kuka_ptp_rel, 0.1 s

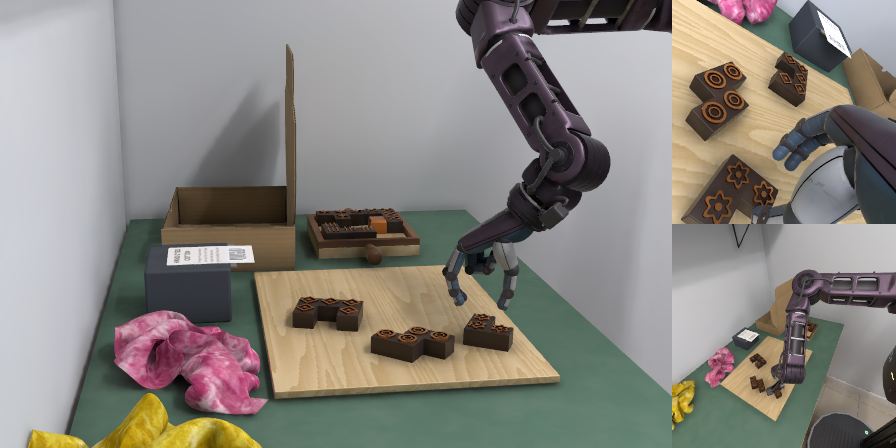R joints 93 -4 -131 104 59 -80 150, 426 39 841, 0 0 -100, 86 -50 0, 39, tips 13 14 104, 20 65 105, 5 65 105, -8 34 56, -18 33 50. Torso joints 681. Base. Camera 749 1040 1224, -14 -95 -27, -99 14 1

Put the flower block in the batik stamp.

PTP_REL {A1 -0.93, A2 -0.16, A3 -0.44, A4 -0.78, A5 -0.67, A6 0.21, A7 0.08}
GRIP(38.5)
